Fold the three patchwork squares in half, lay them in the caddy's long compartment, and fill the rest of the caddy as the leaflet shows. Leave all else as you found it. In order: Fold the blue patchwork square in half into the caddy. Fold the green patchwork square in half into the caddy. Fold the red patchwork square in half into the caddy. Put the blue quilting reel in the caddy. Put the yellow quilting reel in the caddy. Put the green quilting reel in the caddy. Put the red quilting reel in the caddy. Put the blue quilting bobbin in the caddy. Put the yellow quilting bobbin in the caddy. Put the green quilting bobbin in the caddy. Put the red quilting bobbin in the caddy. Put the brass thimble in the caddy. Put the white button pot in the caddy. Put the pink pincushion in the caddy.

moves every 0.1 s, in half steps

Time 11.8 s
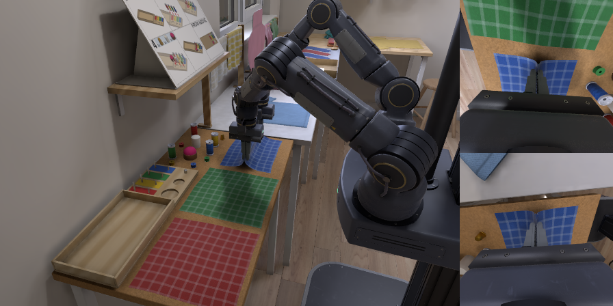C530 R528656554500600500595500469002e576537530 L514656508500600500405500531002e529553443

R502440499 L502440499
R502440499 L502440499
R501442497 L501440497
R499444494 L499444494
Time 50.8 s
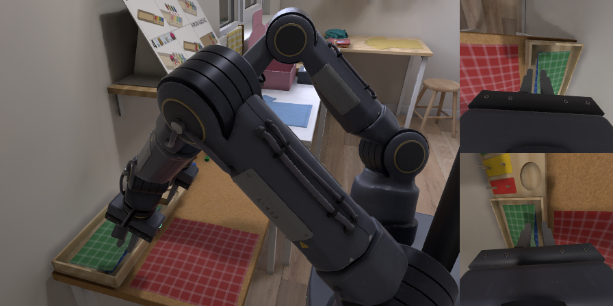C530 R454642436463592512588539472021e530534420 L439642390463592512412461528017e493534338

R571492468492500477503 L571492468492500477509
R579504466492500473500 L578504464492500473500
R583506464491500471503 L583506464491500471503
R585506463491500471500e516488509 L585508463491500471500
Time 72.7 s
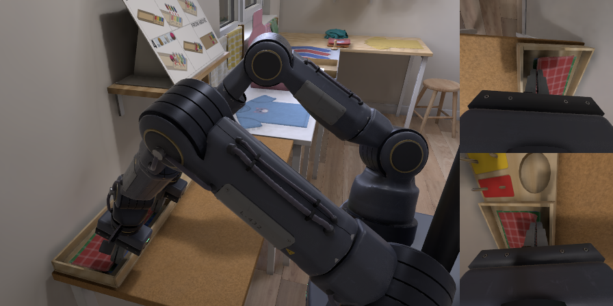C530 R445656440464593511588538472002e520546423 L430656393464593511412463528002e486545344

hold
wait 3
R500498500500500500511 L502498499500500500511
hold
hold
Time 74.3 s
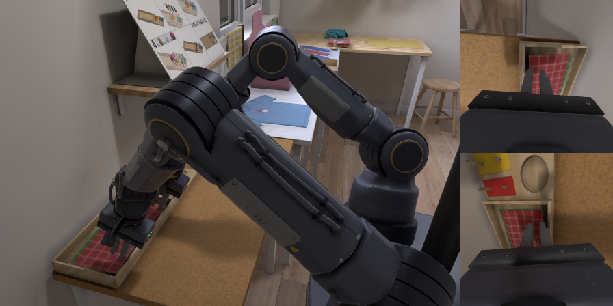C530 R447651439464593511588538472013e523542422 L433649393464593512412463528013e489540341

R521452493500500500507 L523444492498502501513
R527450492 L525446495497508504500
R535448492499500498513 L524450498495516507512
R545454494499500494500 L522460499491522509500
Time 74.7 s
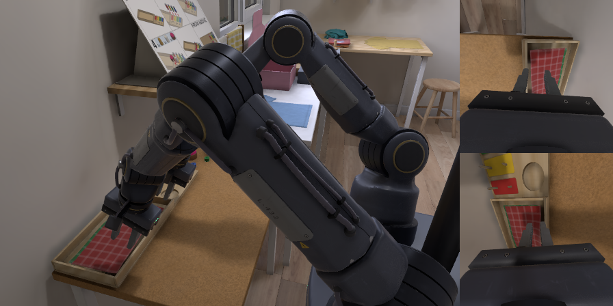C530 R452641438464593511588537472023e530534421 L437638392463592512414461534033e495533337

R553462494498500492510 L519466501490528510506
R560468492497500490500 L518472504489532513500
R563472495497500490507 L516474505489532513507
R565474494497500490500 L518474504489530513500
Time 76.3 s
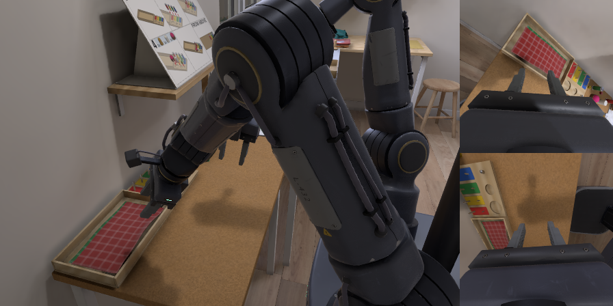C530 R499619445484599505594517470046e572513430 L450619399445580524487464592046e509521332

R558472532500500496500 L516486521486528517500
R555472529500500496500 L516486521486528517500
R555472529500500496500 L516486521485528515500e504500503
R556474531 L516486521487528514500e503500501
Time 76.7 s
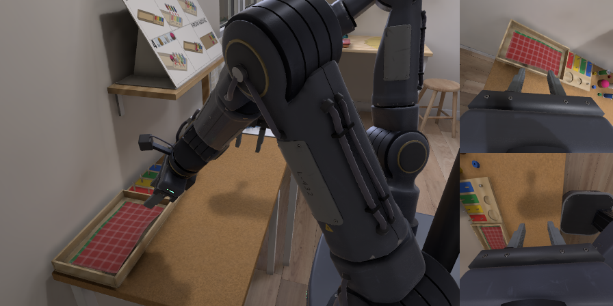C530 R512613452487599504594514470046e584513433 L454616404441576528513475596046e511520333

R556472531498500496500 L516486521488528516500e505498502
R555472529498500496500 L518486520488528516500
R555472529500500496500 L518486520486528517500
R551476527500500496500 L517486518488526516500
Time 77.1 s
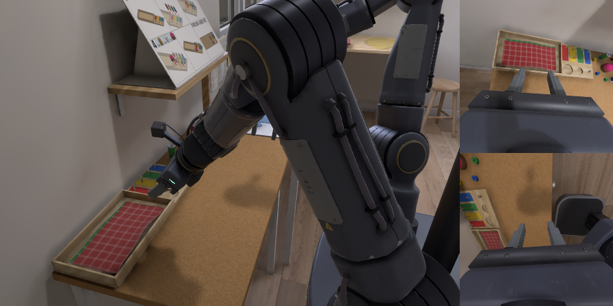C530 R524607459489599504595512470046e597514436 L457614409439572533535487593046e513520334

R545478523 L513488516489524513500
R538480520500500496500 L512490514491520509500
R532482517 L510490510493516508500
R526486513 L509492509495514507500
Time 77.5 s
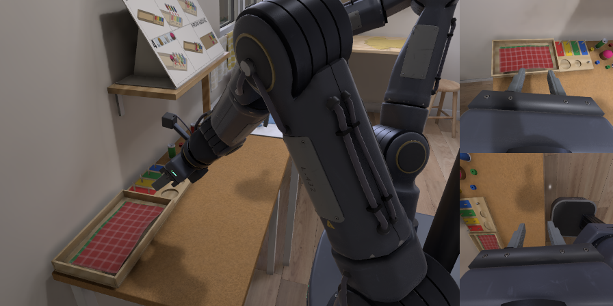C530 R532604464491600503595509470046e605516437 L460612412438569537549496587046e514519334

R522488511 L508494507495512507500
R515494506
hold
R501498497
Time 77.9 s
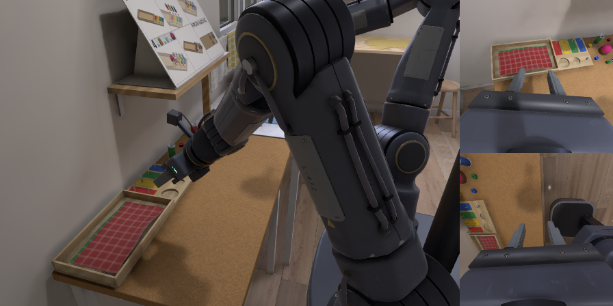C530 R535602466491600503595509470046e608517437 L461611413438568539553500584046e514519334

hold
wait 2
L501498497
R500498496
hold
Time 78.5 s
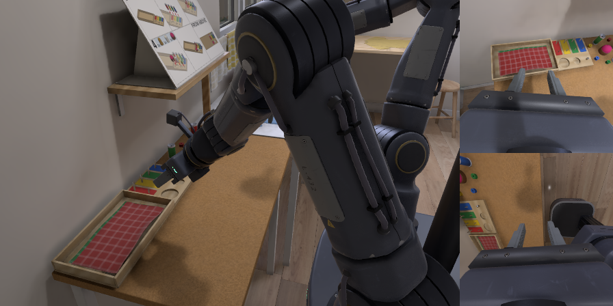C530 R534602465491600503595509470046e608517437 L460611413438568539553500585046e514519334

L503498496
hold
hold
B500498500
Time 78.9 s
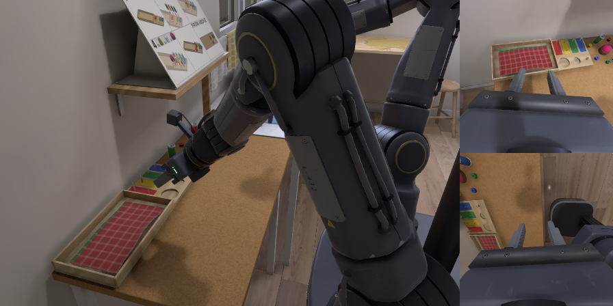C530 R534602465491600503595509470046e608517437 L461611413438568539553500585046e514519334

B501491500
B502480500
B504469500
B505459500
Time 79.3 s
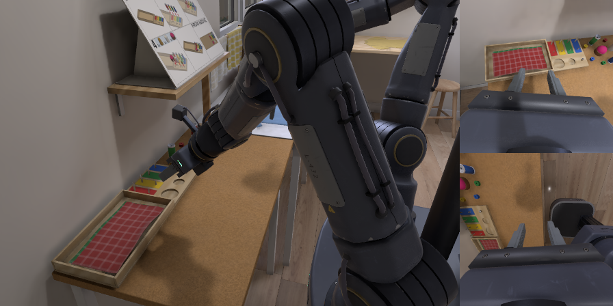C530 R537602474492600503595509470046e610517444 L463611421438568539553500585046e516519341

B506450500
B506444500
B507438499
B507434499
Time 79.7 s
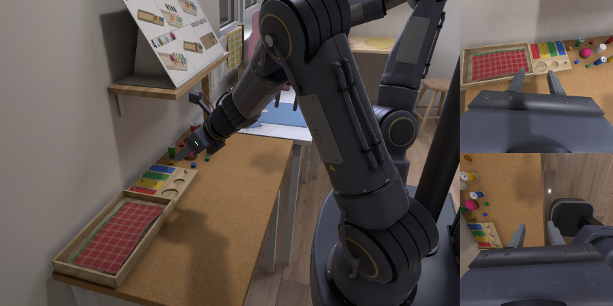C530 R544602497491600503595509470046e617517466 L470611445438568539554500584046e523519362

B508429500
B508429500
B508429500
B507433500
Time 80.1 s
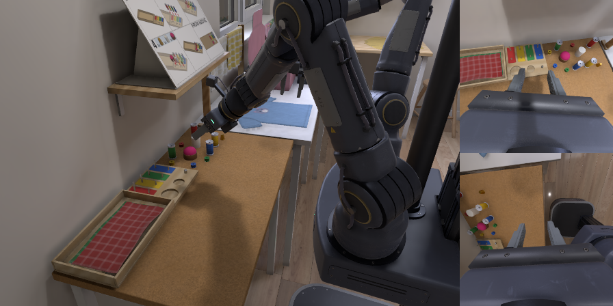C530 R552602526491600503595509470046e625517494 L478611474438568539554500584046e531519391

B507436500
L501498497 B506441499
B505448499
B505457500
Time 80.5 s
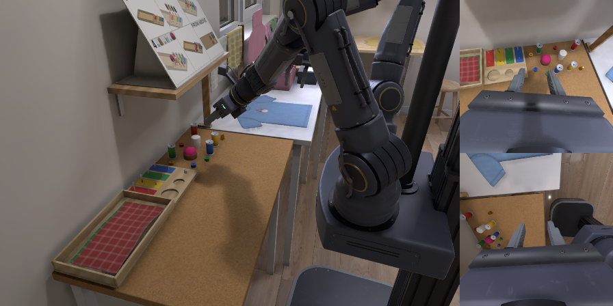C530 R559602549491600503595509470046e632517518 L485611497438568539554500584046e538519415

R500498496 B504468500
B503478500
B501488500
hold
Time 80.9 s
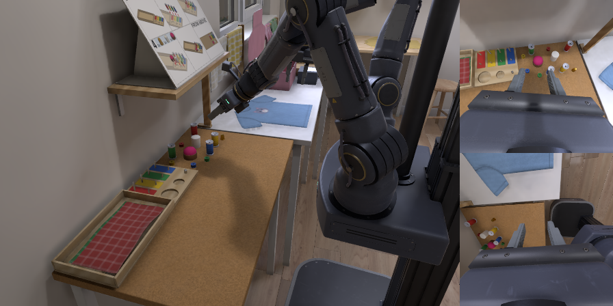C530 R561602556491600503595509470046e635517528 L487611504438568539554500584046e541519424

hold
hold
hold
hold
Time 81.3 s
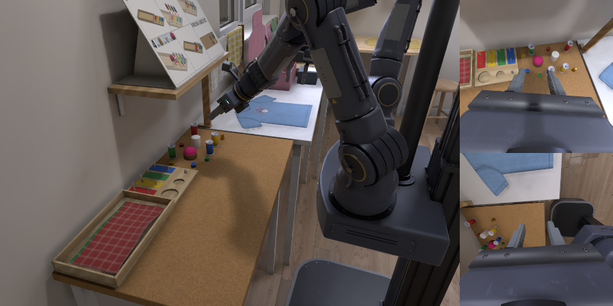C530 R561602556491600503595509470046e635517528 L487611504438568539554500584046e541519424

R501502497 L501502497
R501514497e500514500 L501514497e500516500
R501528497e500532500 L501530497e500532500
R501542497e500544500 L501544497e500544500
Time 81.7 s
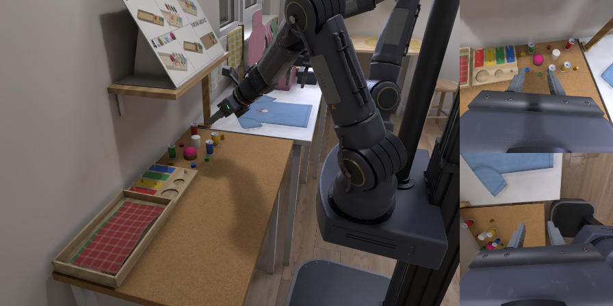C530 R561606556492600503595509470046e635520528 L487615504438568539554500584046e541522425

R501550497e496542500 L501550497e497546504
R501552497e495542498 L501552497e497546506
R501544497e497542499 L501546497e499544503
R504540498e500544500 L502540499e500542500
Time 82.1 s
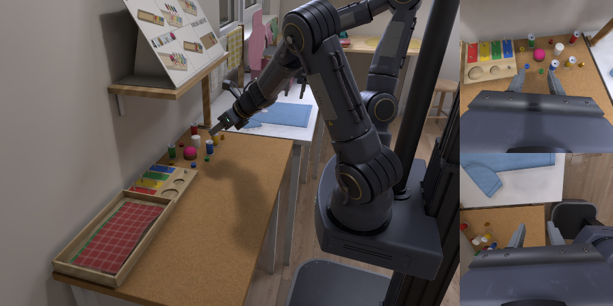C530 R561617556491600503595509470046e634528527 L487626504438568539554500584046e540532426

R504540498e500542500 L502540499e500542500
R501540497e500542500 L501540497e500542500
R501540497e498542501 L501540497e499542498
R501540497e500542500 L501540497e499542498
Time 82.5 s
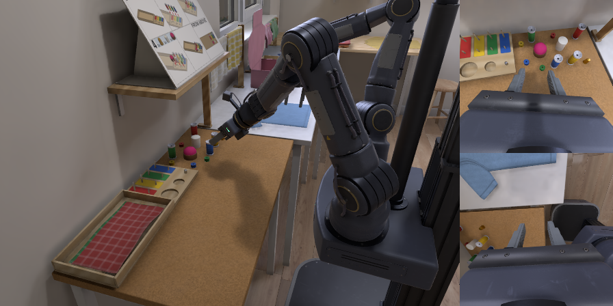C530 R561626556491600503595509470046e634537528 L487635504438568539554500584046e540540425

R502538499e500542500 L501538497e502542499
R501534497e503544501 L501534497e503540496
R501522497e505540502 L502522499e502534492
hold
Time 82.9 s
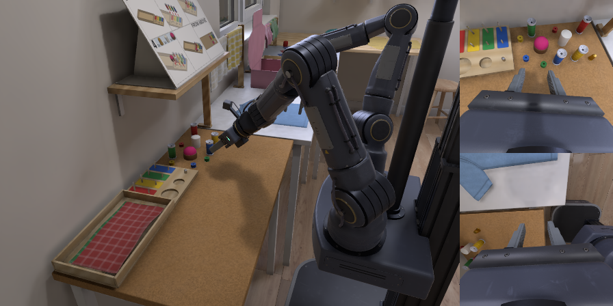C530 R561632556491600503595509470046e635546528 L487641504438568539554500584046e541549425

hold
hold
R502502499
hold
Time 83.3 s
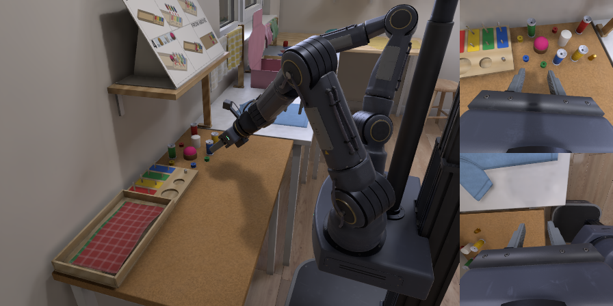C530 R561632556491600503595509470046e635547528 L487641504438568539554500584046e541549424

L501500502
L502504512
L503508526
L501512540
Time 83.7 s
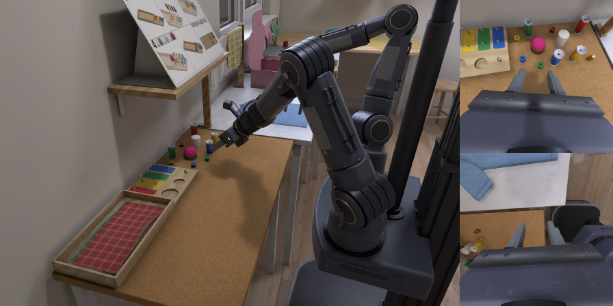C530 R561632556491600503595509470046e635546528 L487642508438568539554500584046e540550427

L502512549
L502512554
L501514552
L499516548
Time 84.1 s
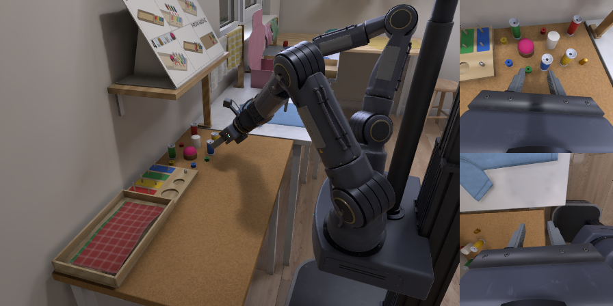C530 R561632556491600503595509470046e635547528 L487645519438568539553500584046e538554436

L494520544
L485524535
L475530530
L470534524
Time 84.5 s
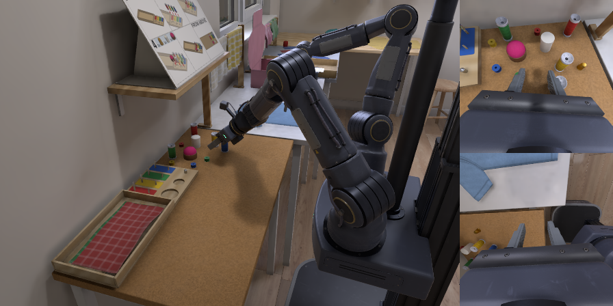C530 R561632556491600503595509470046e635547528 L484651527438569539554500584046e535560444

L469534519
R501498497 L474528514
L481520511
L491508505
